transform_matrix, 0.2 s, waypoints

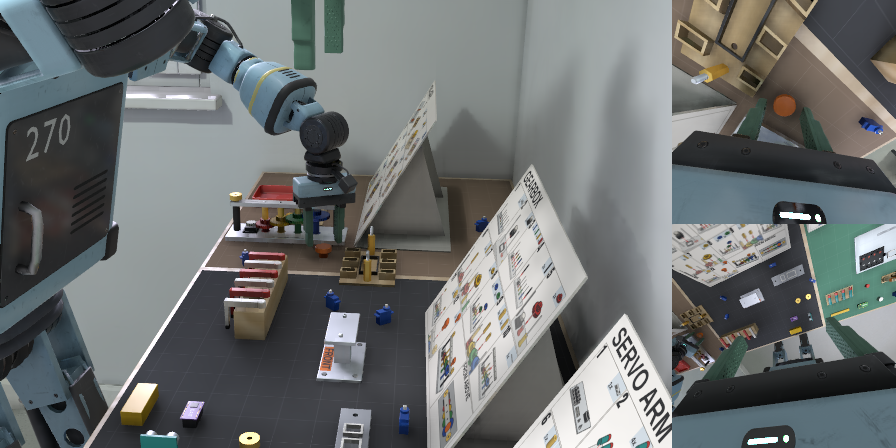R 430 -42 479, 0 0 -100, 0 -100 0, 110. L 288 513 40, -1 0 -100, -84 -54 0, 48. Base. Camera 650 -871 600, -22 91 -35, 97 24 0
right matrix: 1.000 0.001 0.002 0.430 0.001 -1.000 0.000 -0.042 0.002 0.000 -1.000 0.479; gripper: 0.110
left matrix: 0.536 -0.844 -0.008 0.288 -0.844 -0.536 0.004 0.513 -0.008 0.005 -1.000 0.040; gripper: 0.048
base: 0.000 0.000 0.000

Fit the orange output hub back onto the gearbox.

right matrix: 1.000 0.000 0.000 0.430 0.000 -1.000 0.000 -0.043 0.000 0.000 -1.000 0.478
left matrix: 0.687 -0.727 -0.009 0.287 -0.727 -0.687 0.002 0.513 -0.008 0.005 -1.000 0.037
